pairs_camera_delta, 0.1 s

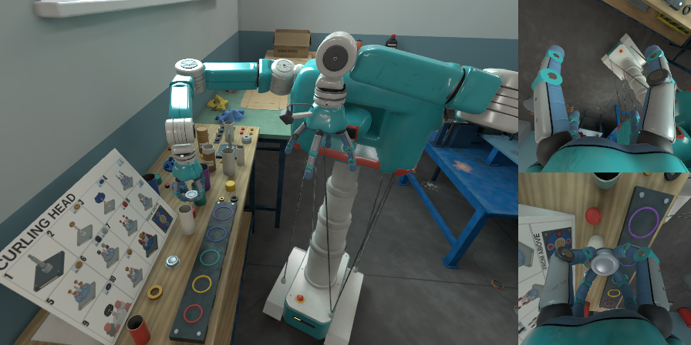R -209 67 825, -1 82 57, 77 37 -52, 37, tips 0 -24 123, 25 0 123, 0 26 123, -25 0 122. L 133 -33 591, -2 82 57, -89 -27 37, 126, tips 0 73 123, 73 0 123, 0 -73 123, -73 0 123. Base. Camera 663, 2 -82 -57

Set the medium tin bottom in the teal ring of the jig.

R: position x=+27 y=+25 z=-34 rotation rx=+0.2 ry=-4.5 rz=-3.1 grip=-15 thumb thumb_x=+0 thumb_y=+7 thumb_z=-3 index index_x=-8 index_y=+0 index_z=-3 middle middle_x=+0 middle_y=-10 middle_z=-4 ring ring_x=+8 ring_y=+0 ring_z=-3 | L: position x=+0 y=+0 z=+0 | base forward=+0 left=+0 turn_left=+0.0
